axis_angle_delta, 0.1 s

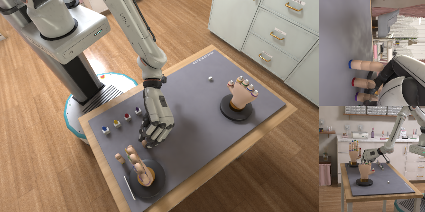R 669 -143 773, -10 -76 -64, 99 -15 2, 1, tips 21 51 176, 22 85 178, 9 61 102, -14 57 90, -30 56 81. Base. Camera 885 -257 1373, -38 37 -85, 79 61 -8

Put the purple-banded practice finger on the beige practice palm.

position: 0.0 0.0 0.4; gripper: 0.0; thumb: 0.2 1.9 -0.7; index: 0.3 -1.7 -0.6; middle: 0.0 0.0 -0.5; ring: 0.0 0.0 -0.4; little: 0.1 0.1 -0.4
